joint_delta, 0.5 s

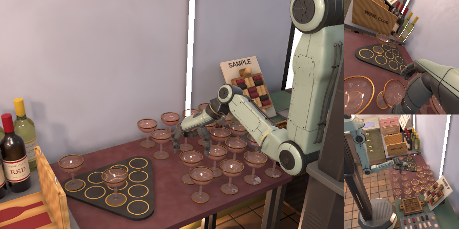R joints 2 -9 114 26 -79 -45, 469 93 880, 0 0 -100, 71 71 0, 95, tips 19 -1 149, 31 113 150, 8 113 150, -14 48 80. Torso joints 748. Base. Camera -546 779 1638, 77 -45 -45, -50 -87 2

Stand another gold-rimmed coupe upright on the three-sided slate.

R500496473503528486496t500503500i500499500m500499500r500500500 B500500500
